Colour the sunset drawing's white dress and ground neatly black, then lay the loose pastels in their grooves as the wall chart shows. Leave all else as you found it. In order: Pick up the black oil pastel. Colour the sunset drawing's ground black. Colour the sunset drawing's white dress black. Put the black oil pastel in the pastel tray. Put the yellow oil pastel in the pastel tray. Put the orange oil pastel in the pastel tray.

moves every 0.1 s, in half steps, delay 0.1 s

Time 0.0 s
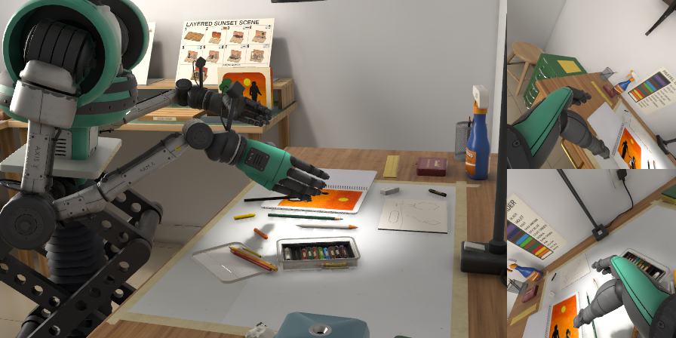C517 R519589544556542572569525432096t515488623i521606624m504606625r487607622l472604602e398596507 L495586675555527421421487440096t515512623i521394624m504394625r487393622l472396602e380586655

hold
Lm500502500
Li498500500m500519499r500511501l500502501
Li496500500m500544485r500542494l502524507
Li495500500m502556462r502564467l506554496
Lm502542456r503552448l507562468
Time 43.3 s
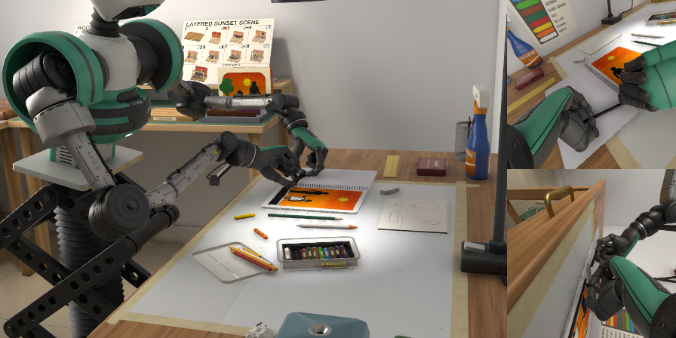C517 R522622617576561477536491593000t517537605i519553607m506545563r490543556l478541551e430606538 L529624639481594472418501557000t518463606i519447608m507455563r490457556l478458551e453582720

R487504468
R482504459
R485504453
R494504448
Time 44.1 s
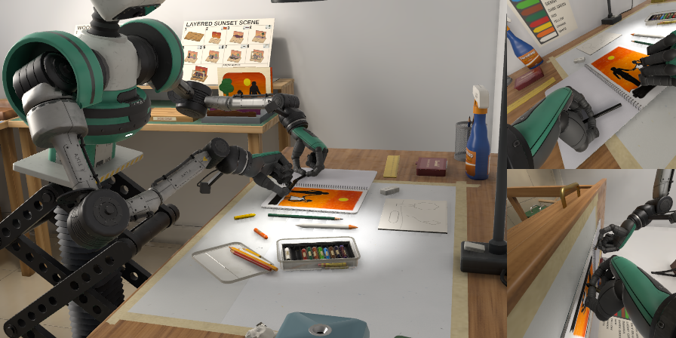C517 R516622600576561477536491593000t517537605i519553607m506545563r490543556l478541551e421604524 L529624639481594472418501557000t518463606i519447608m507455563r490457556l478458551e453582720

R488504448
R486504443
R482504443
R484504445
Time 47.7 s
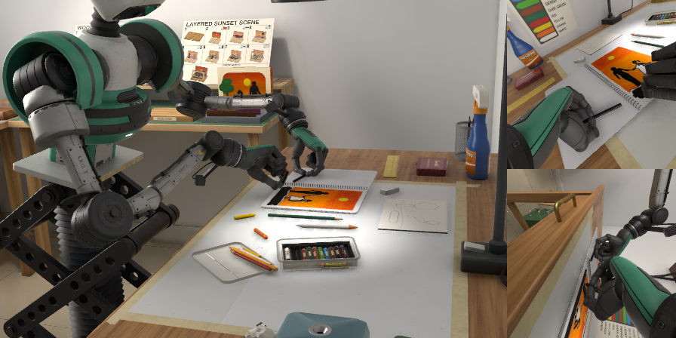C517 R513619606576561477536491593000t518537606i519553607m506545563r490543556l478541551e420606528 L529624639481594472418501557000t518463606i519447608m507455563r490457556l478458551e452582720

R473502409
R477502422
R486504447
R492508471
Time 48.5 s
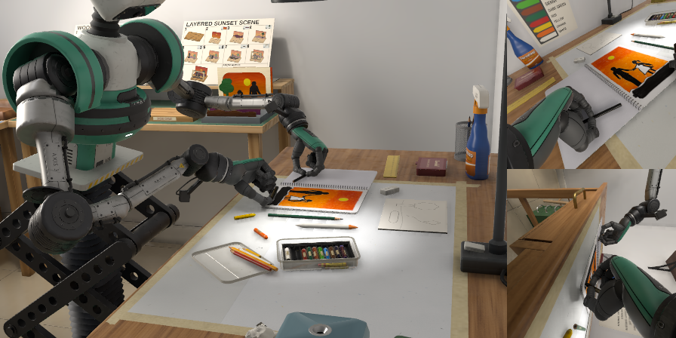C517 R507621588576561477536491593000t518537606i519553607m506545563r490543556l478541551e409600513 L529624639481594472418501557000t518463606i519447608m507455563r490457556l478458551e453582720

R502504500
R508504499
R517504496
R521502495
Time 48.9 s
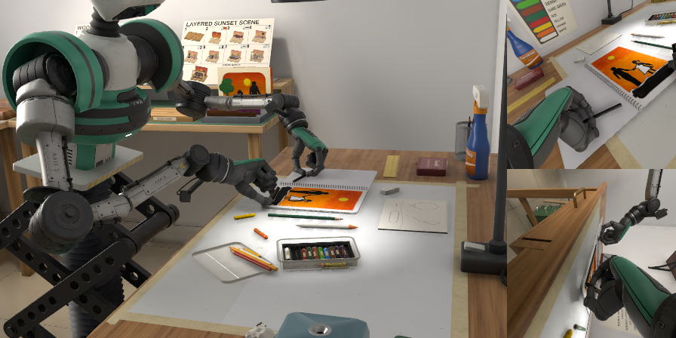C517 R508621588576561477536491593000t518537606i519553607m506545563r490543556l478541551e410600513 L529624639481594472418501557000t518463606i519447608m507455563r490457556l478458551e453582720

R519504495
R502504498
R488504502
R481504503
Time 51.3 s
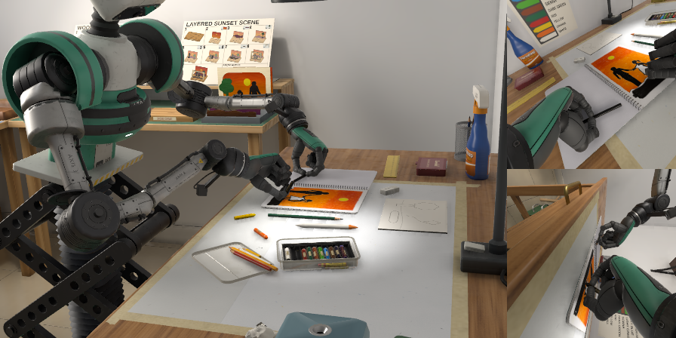C517 R517621599576561477536491593000t518537606i519553607m506545563r490543556l478541551e419604524 L529624639481594472418501557000t518463606i519447608m507455563r490457556l478458551e453582720

R505504523
R508504517
R508504513
R510504512
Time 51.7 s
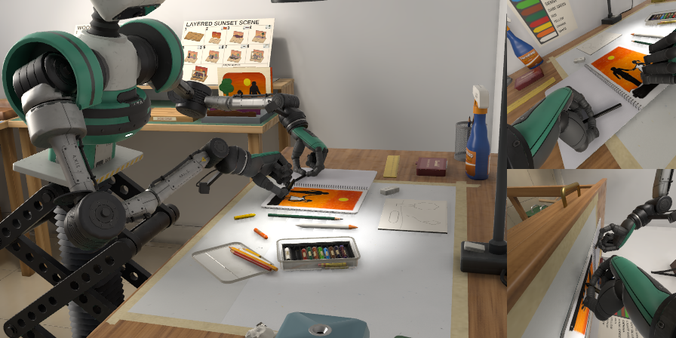C517 R518622602576561477536491593000t518537606i519553607m506545563r490543556l478541551e421605527 L529624639481594472418501557000t518463606i519447608m507455563r490457556l478458551e453582720

R512504514
R510504514
R506504515
R502504516
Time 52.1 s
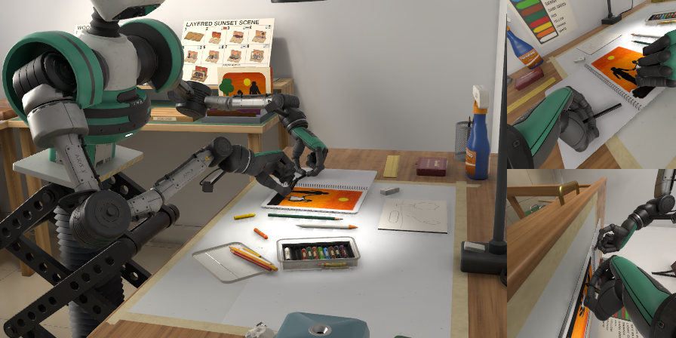C517 R519622605576561477536491593000t518537606i519553607m506545563r490543556l478541551e423606529 L529624639481594472418501557000t518463606i519447608m507455563r490457556l478458551e453582720

R499504520
R501504518
R505504519
R507504521
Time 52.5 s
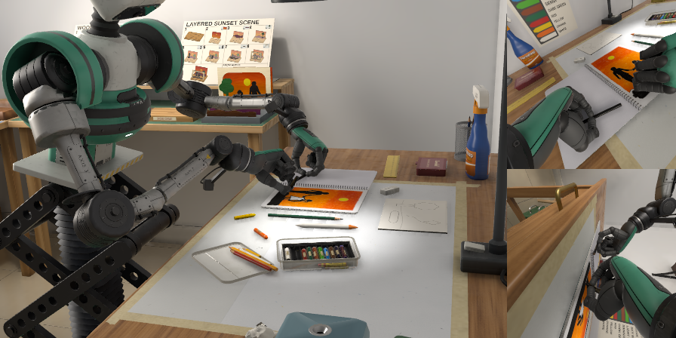C517 R520622609576561477536491593000t518537606i519553607m506545563r490543556l478541551e424606532 L529624639481594472418501557000t518463606i519447608m507455563r490457556l478458551e453582720

R506504525
R506504525
R507504523
R509504520
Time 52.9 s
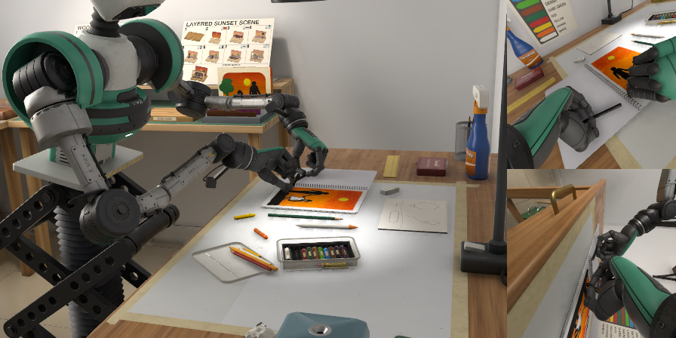C517 R521622613576561477536491593000t518537606i519553607m506545563r490543556l478541551e426607536 L529624639481594472418501557000t518463606i519447608m507455563r490457556l478458551e453582720

R510504514
R512504512
R512504512
R506504511
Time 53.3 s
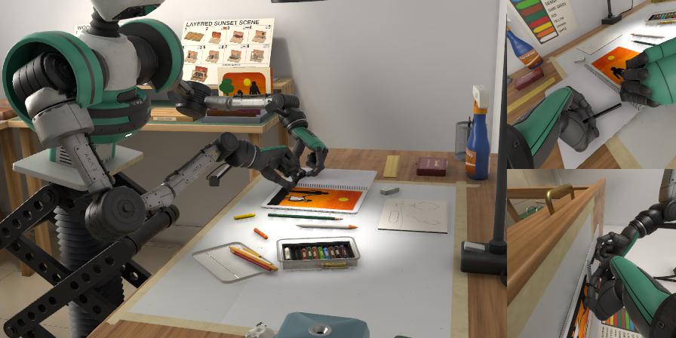C517 R523622616576561477536491593000t518537606i519553607m506545563r490543556l478541551e428607539 L529624639481594472418501557000t518463606i519447608m507455563r490457556l478458551e453582720

R502504512
hold
hold
hold
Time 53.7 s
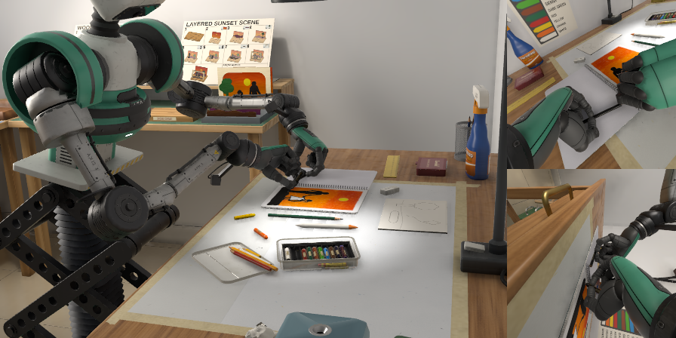C517 R523622617576561477536491593000t518537606i519553607m506545563r490543556l478541551e429607540 L529624639481594472418501557000t518463606i519447608m507455563r490457556l478458551e453582720

R500504502
R498504502
R493506503 Lt502486494i504516487
R491506503
R489506504
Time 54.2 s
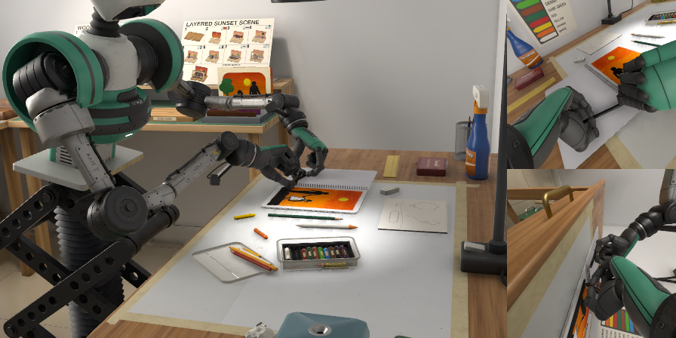C517 R522622618576561477536491593000t518537606i519553607m506545563r490543556l478541551e428607540 L529624639481594472418501557000t518463606i519447608m507455563r490457556l478458551e453582720

R487506504
R483504506
R483506506
R485506506
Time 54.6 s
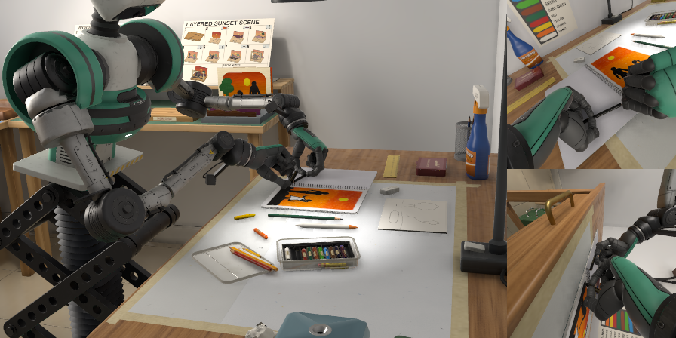C517 R519621618576561477536491593000t518537606i519553607m506545563r490543556l478541551e426608541 L529624639481594472418500557000t518463606i519447608m507455563r490457556l478458551e453582720

R487506504
R492504501
R497504493
R498506490
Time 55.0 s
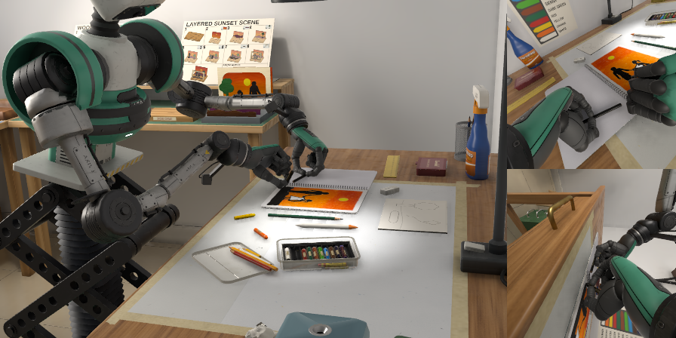C517 R517621618576561477536491593000t518537606i519553607m506545563r490543556l478541551e425608540 L529624639481594472418500557000t518463606i519447608m507455563r490457556l478458551e453582720

R498504490
R499504492
hold
hold
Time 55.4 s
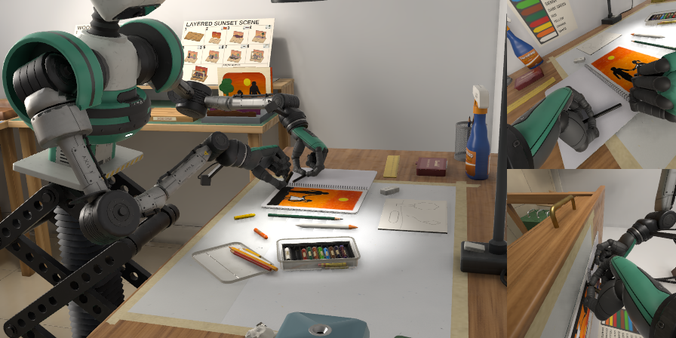C517 R517621617576561477536491593000t518537606i519553607m506545563r490543556l478541551e425608539 L529624639481594472418500557000t518463606i519447608m507455563r490457556l478458551e453582720

R500504498
hold
R500500498
R500492498
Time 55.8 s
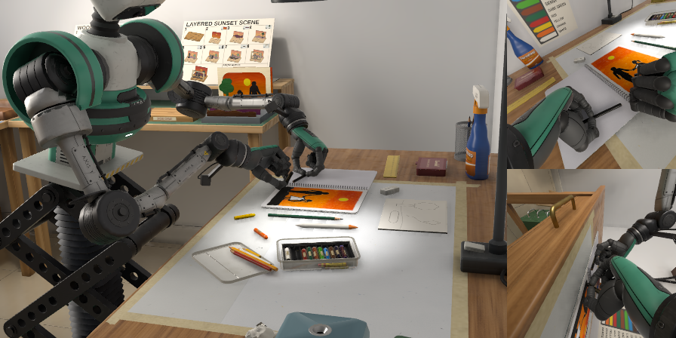C517 R517621617576561477536491593000t518537606i519553607m506545563r490543556l478541551e425608539 L529624639481594472418500557000t518463606i519447608m507455563r490457556l478458551e453582720

R504488488
R508488475
R513494453
R518496436
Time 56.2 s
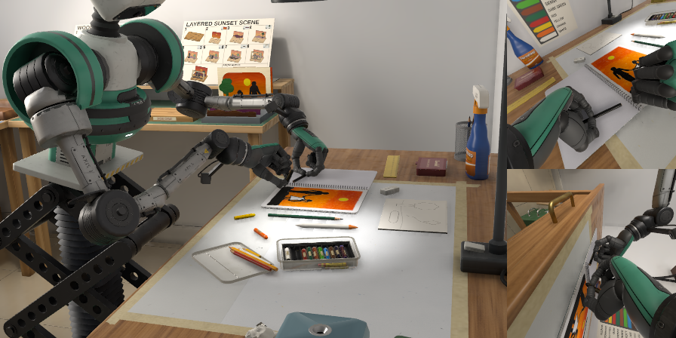C517 R519619610576561477536491593000t518537606i519553607m506545563r490543556l478541551e425607535 L529624639481594472418501557000t518463606i519447608m507455563r490457556l478458551e453582720

R518500434
R517504444
R512508463
R506514485t501518491i506479479
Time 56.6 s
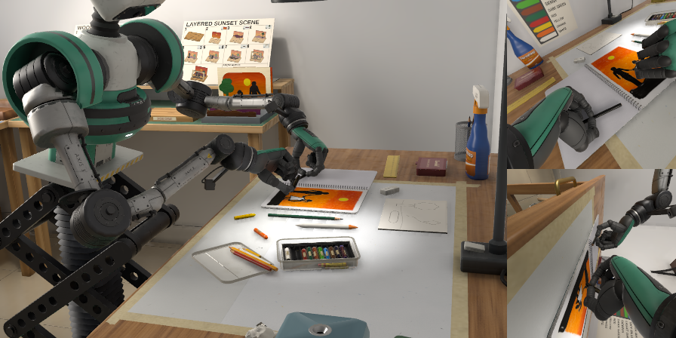C517 R521620600576561477536491593000t518537606i519553607m506545563r490543556l478541551e423604526 L529624639481594472418500557000t518463606i519447608m507455563r490457556l478458551e453582720

R502514498
R500508502
R500504500
hold
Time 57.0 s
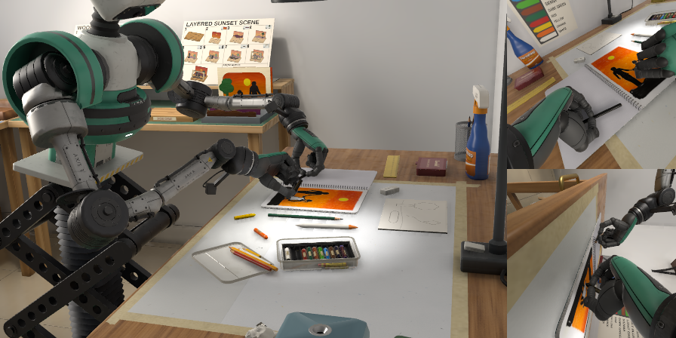C517 R521621600576561477536491593000t518537606i519553607m506545563r490543556l478541551e422604526 L529624639481594472418500557000t518463606i519447608m507455563r490457556l478458551e453582720

hold
R502504500
R506504499
R511504496
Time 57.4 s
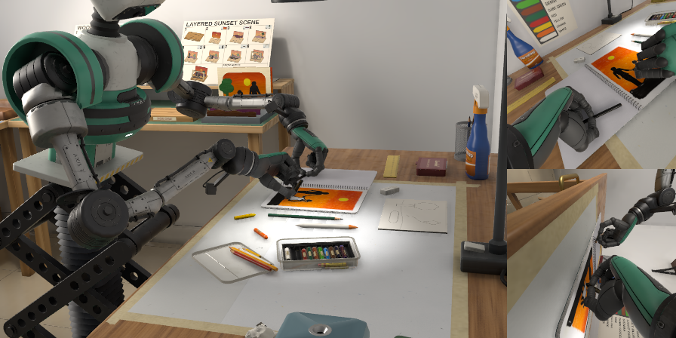C517 R522622600576561477536491593000t517537606i519553607m506545563r490543556l478541551e423604526 L529624639481594472418500557000t518463606i519447608m507455563r490457556l478458551e453582720

R516502490
R507504491
R490504500
R483504504
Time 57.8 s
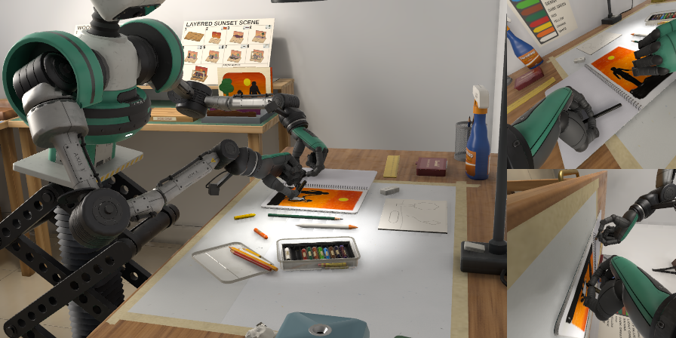C517 R522622599576561477536491593000t517537606i519553607m506545563r490543556l478541551e423604525 L529624639481594472418500557000t518463606i519447608m507455563r490457556l478458551e453582720

R492506499
R507504493
R524504491
R528504490
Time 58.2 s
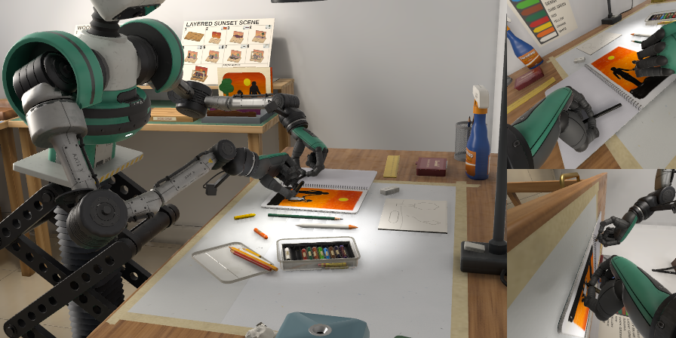C517 R523622598576561477536491593000t517537606i519553607m506545563r490543556l478541551e423603525 L529624639481594472418501557000t518463606i519447608m507455563r490457556l478458551e453582720

R520504489
R499504494
R475504506
R468504509
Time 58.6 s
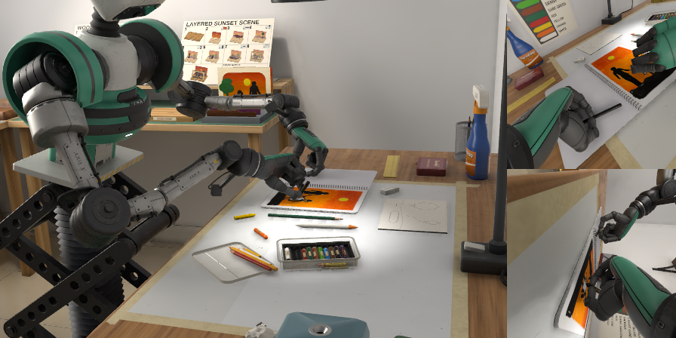C517 R523622597576561477536491593000t517537606i519553607m506545563r490543556l478541551e423603524 L529624639481594472418500557000t518463606i519447608m507455563r490457556l478458551e453582720

R483506504
R513506492
R543504486
R549502483
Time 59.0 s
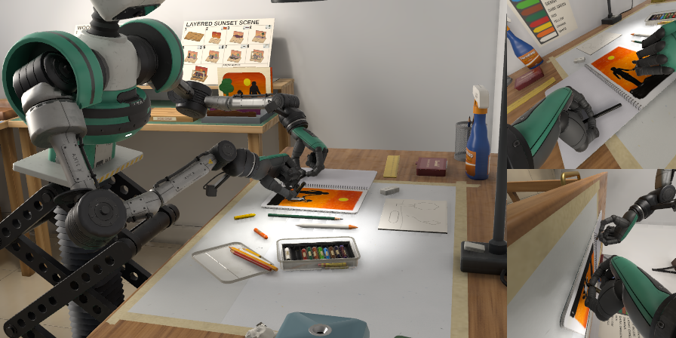C517 R524622596576561477536491593000t516537605i519553607m506545563r490543556l478541551e424603524 L529624639481594472418501557000t518463606i519447608m507455563r490457556l478458551e453582720

R529502484
R492504497
R457504514
R451504519
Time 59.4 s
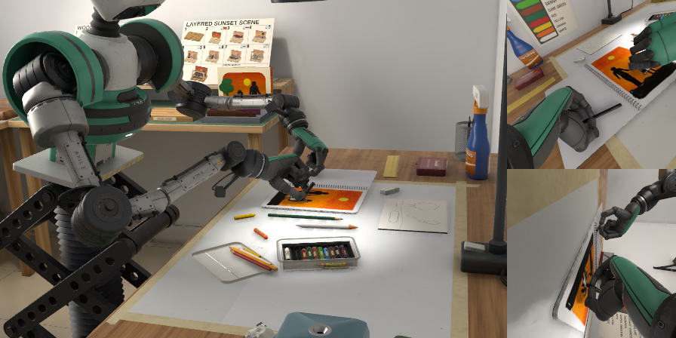C517 R524622596576561477536491593000t516537605i519553607m506545563r490543556l478541551e423603524 L529624639481594472418500557000t518463606i519447608m507455563r490457556l478458551e453582720

R471504506
R509504491
R547504485
R549504485
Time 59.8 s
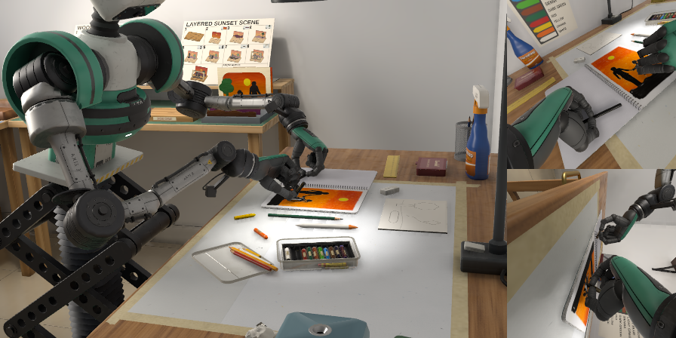C517 R526622594576561477536491593000t516537605i519553607m506545563r490543556l478541551e423603523 L529624639481594472418501557000t518463606i519447608m507455563r490457556l478458551e453582720

R516504490
R480504501
R458504512
R459504514
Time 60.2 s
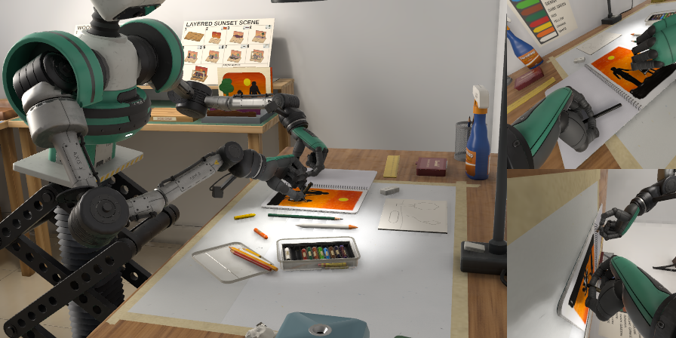C517 R522622595576561477536491593000t516537605i519553607m506545563r490543556l478541551e422603523 L529624639481594472418500557000t518463606i519447608m507455563r490457556l478458551e453582720

R477504503
R507504493
R536504487
R540504488t505518492i506479478
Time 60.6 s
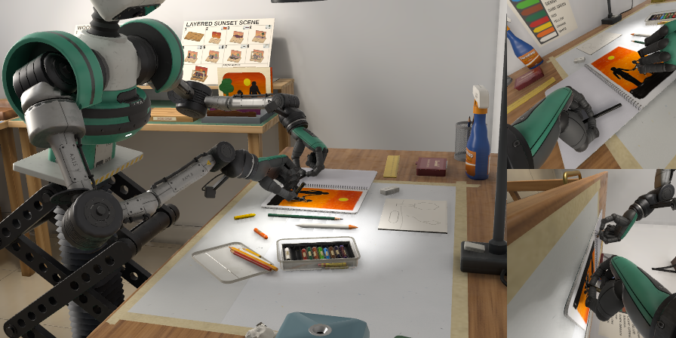C517 R523622594576561477536491593000t515537605i519553607m506545563r490543556l478541551e422603523 L529624639481594472418501557000t518463606i519447608m507455563r490457556l478458551e453582720

hold
R496502499
R475504504
R469506507
